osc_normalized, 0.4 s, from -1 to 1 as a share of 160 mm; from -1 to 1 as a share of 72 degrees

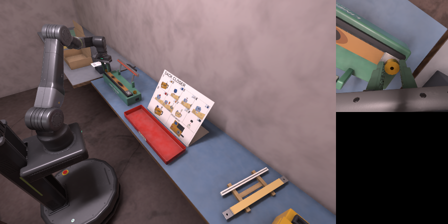R 484 506 115, 0 0 -100, -69 72 0, 26. Base. Camera 263 -784 787, 40 62 -68, 86 -52 4

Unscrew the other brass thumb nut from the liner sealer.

[0.001, 0.005, 0.003, 0.000, 0.000, 0.000, 0.31, 0.000, 0.000, 0.000]
